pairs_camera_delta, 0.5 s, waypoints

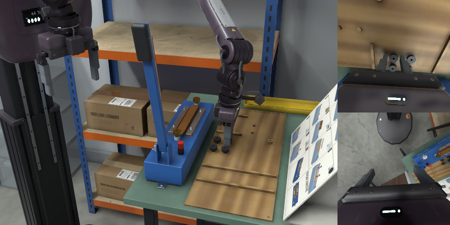R -221 -70 914, 3 89 46, 72 -34 60, 110. L 188 81 1251, 3 89 46, -31 45 -84, 34. Base. Camera 676, -3 -89 -46

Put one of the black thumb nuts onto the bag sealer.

R: position x=+0 y=+0 z=+0 | L: position x=-1 y=+0 z=+0 grip=-20
